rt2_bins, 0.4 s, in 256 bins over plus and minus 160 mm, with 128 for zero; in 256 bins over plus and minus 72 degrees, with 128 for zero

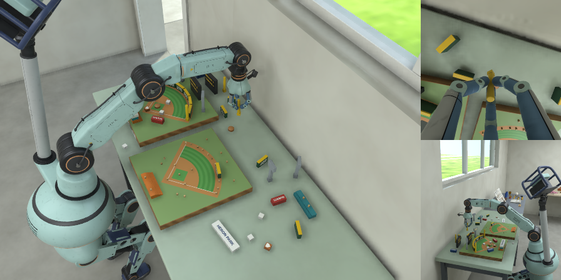R 617 -158 93, 5 -2 -100, -44 -90 0, 7, tips 0 -12 146, 10 6 146, -10 6 146. Base. Camera -184 -1012 1154, 41 54 -74, 79 -61 -1

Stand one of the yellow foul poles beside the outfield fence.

0 77 87 159 129 129 128 255 128 128 128 128 128 128 128 128 128 128 128 128
